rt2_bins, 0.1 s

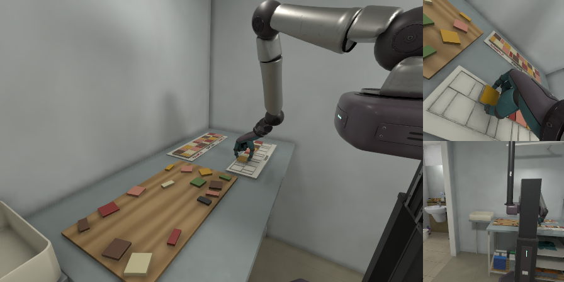R 457 -240 835, 0 0 -100, 100 -1 0, 26, tips 15 18 124, 15 74 126, 6 45 63, -10 44 56, -22 42 51. Base. Camera 211 548 1212, 44 -83 -35, -88 -48 2

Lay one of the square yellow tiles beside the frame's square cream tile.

0 128 128 127 128 128 128 226 128 128 128 128 128 128 128 128 128 128 128 128 128 128 128 128 128 128
